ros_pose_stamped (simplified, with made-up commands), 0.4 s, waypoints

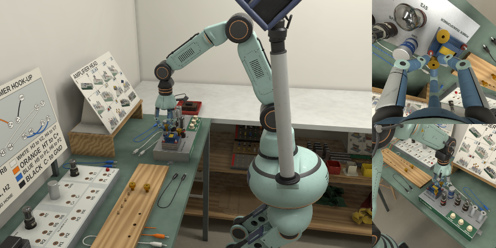R 422 41 995, 0 1 -100, -7 100 1, 18, tips 0 -18 147, 14 8 147, -15 8 147. Base. Camera -87 1375 1668, 27 -86 -42, -96 -29 -1
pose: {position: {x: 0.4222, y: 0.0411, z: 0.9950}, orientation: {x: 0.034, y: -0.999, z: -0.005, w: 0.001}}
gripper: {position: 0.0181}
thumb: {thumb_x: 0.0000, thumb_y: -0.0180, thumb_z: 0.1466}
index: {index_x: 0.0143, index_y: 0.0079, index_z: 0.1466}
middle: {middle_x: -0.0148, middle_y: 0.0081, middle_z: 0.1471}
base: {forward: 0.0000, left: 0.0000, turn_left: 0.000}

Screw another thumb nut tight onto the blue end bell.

pose: {position: {x: 0.4246, y: 0.0334, z: 0.9910}, orientation: {x: 0.034, y: -0.999, z: -0.001, w: 0.000}}
gripper: {position: 0.0044}
thumb: {thumb_x: 0.0000, thumb_y: -0.0061, thumb_z: 0.1411}
index: {index_x: -0.0035, index_y: 0.0006, index_z: 0.1367}
middle: {middle_x: 0.0040, middle_y: -0.0025, middle_z: 0.1365}
base: {forward: 0.0000, left: 0.0004, turn_left: 0.001}
